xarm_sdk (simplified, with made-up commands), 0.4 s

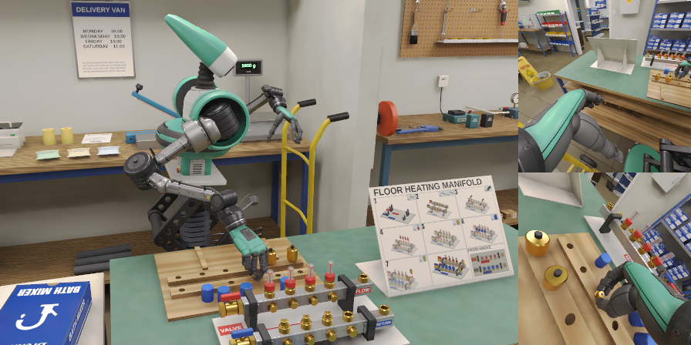R 37 -586 43, 0 0 -100, 49 -87 0, 9, tips 15 33 124, 24 58 126, 7 57 125, -10 40 65, -22 39 58. L 336 22 263, -39 -38 -84, -66 75 -3, 96, tips 15 12 123, 21 -106 124, 4 -106 125, -13 -107 122, -28 -104 102. Base. Camera -313 -1709 724, 29 90 -31, 95 -30 1
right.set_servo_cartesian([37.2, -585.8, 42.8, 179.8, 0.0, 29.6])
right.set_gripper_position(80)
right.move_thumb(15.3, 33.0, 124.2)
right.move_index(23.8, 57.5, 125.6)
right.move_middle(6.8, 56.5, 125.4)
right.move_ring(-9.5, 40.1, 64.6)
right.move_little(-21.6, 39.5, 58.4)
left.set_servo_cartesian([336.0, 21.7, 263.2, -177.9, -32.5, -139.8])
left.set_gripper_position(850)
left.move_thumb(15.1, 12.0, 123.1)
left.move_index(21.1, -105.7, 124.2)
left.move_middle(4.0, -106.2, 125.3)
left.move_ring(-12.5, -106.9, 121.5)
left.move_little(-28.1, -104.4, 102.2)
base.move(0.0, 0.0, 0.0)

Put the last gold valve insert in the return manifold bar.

right.set_servo_cartesian([39.3, -589.3, 85.1, 179.7, 0.0, 29.6])
right.set_gripper_position(0)
right.move_thumb(15.7, 38.0, 123.4)
right.move_index(22.8, 54.7, 124.6)
right.move_middle(6.6, 53.0, 123.9)
right.move_ring(-9.5, 40.1, 61.8)
right.move_little(-21.0, 39.5, 55.0)
left.set_servo_cartesian([335.8, 21.8, 263.3, -177.9, -32.5, -139.8])
base.move(-0.1, 0.1, 0.0)
